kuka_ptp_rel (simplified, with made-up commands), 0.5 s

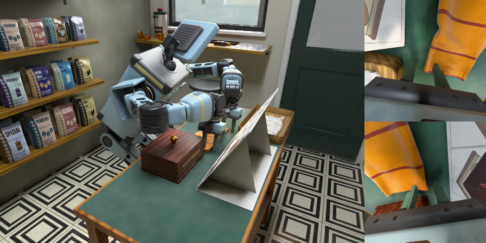R joints 142 54 -102 119 -84 96 -13, 458 -273 20, -3 -17 -99, 98 -21 1, 40. L joints 138 2 -99 83 103 -84 -24, 504 -57 14, -1 1 -100, -98 22 1, 40. Torso joints 250. Base. Camera 656 -1200 606, -30 85 -44, 94 33 1

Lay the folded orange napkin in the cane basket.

R: PTP_REL {A1 -0.34, A2 0.18, A3 -0.15, A4 0.11, A5 -0.42, A6 -0.25, A7 -0.05}
L: PTP_REL {A1 -0.04, A2 0.00, A3 0.02, A4 0.02, A5 -0.05, A6 -0.01, A7 0.03}
